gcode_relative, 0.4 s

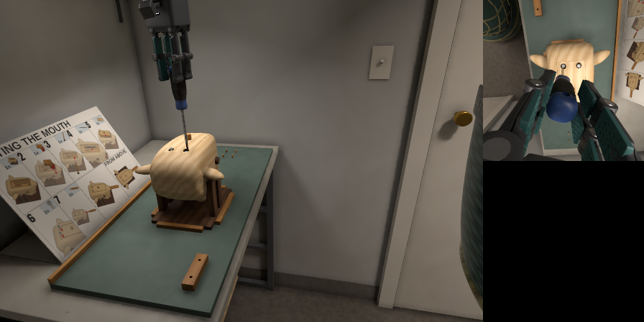R 712 -251 1226, 0 -1 -100, 98 -19 0, 31. Base. Camera 293 341 1329, 37 -83 -42, -92 -39 -4

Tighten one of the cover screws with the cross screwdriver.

G91 G1 X-3.5 Y-0.6 Z0.1 A0.2 B0.3 C46.1 S0.0
